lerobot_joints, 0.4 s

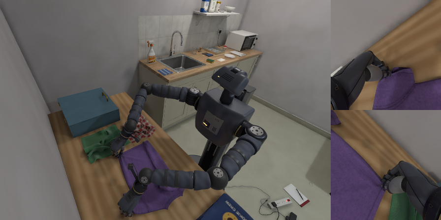R joints 93 51 -110 93 -120 46 -125, 630 -265 817, 1 0 -100, 100 7 1, 0, tips 14 40 125, 21 53 126, 4 51 126, -12 47 122, -27 49 109. L joints 83 7 -94 52 55 -61 62, 731 35 817, 0 0 -100, -100 -10 0, 0, tips 14 -44 125, 21 -49 125, 5 -51 126, -13 -47 122, -27 -49 109. Torso joints 598. Base. Camera 832 346 1690, -53 -58 -62, -78 62 9
{"right_j1.pos": 93.1, "right_j2.pos": 50.9, "right_j3.pos": -110.0, "right_j4.pos": 93.1, "right_j5.pos": -120.4, "right_j6.pos": 45.7, "right_j7.pos": -125.2, "right_grip.pos": 0, "right_thumb_x.pos": 14.4, "right_thumb_y.pos": 39.9, "right_thumb_z.pos": 124.9, "right_index_x.pos": 20.7, "right_index_y.pos": 53.4, "right_index_z.pos": 126.2, "right_middle_x.pos": 4.2, "right_middle_y.pos": 51.0, "right_middle_z.pos": 126.4, "right_ring_x.pos": -12.5, "right_ring_y.pos": 47.3, "right_ring_z.pos": 121.9, "right_little_x.pos": -27.2, "right_little_y.pos": 49.2, "right_little_z.pos": 109.0, "left_j1.pos": 82.9, "left_j2.pos": 6.9, "left_j3.pos": -94.3, "left_j4.pos": 52.0, "left_j5.pos": 55.1, "left_j6.pos": -60.6, "left_j7.pos": 62.2, "left_grip.pos": 0, "left_thumb_x.pos": 14.5, "left_thumb_y.pos": -43.6, "left_thumb_z.pos": 125.2, "left_index_x.pos": 21.3, "left_index_y.pos": -48.7, "left_index_z.pos": 125.2, "left_middle_x.pos": 5.0, "left_middle_y.pos": -51.3, "left_middle_z.pos": 126.5, "left_ring_x.pos": -13.0, "left_ring_y.pos": -47.2, "left_ring_z.pos": 121.8, "left_little_x.pos": -27.3, "left_little_y.pos": -48.7, "left_little_z.pos": 109.1, "t1.pos": 598.5, "forward.pos": 0.0, "left.pos": 0.0, "turn_left.pos": 0.0}

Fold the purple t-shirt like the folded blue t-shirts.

{"right_j1.pos": 94.4, "right_j2.pos": 51.7, "right_j3.pos": -110.9, "right_j4.pos": 94.7, "right_j5.pos": -120.9, "right_j6.pos": 45.2, "right_j7.pos": -124.7, "right_grip.pos": 0, "right_thumb_x.pos": 21.6, "right_thumb_y.pos": 84.4, "right_thumb_z.pos": 97.6, "right_index_x.pos": 18.9, "right_index_y.pos": 27.6, "right_index_z.pos": 113.0, "right_middle_x.pos": 5.3, "right_middle_y.pos": 36.2, "right_middle_z.pos": 117.6, "right_ring_x.pos": -12.5, "right_ring_y.pos": 47.4, "right_ring_z.pos": 121.7, "right_little_x.pos": -27.5, "right_little_y.pos": 49.5, "right_little_z.pos": 109.0, "left_j1.pos": 84.1, "left_j2.pos": 8.4, "left_j3.pos": -94.3, "left_j4.pos": 55.8, "left_j5.pos": 54.0, "left_j6.pos": -62.1, "left_j7.pos": 64.3, "left_grip.pos": 0, "left_thumb_x.pos": 21.7, "left_thumb_y.pos": -89.9, "left_thumb_z.pos": 97.5, "left_index_x.pos": 18.3, "left_index_y.pos": -25.2, "left_index_z.pos": 112.8, "left_middle_x.pos": 4.9, "left_middle_y.pos": -35.6, "left_middle_z.pos": 118.1, "left_ring_x.pos": -13.0, "left_ring_y.pos": -47.4, "left_ring_z.pos": 121.8, "left_little_x.pos": -27.6, "left_little_y.pos": -48.8, "left_little_z.pos": 109.1, "t1.pos": 596.9, "forward.pos": 0.0, "left.pos": 0.0, "turn_left.pos": 0.0}
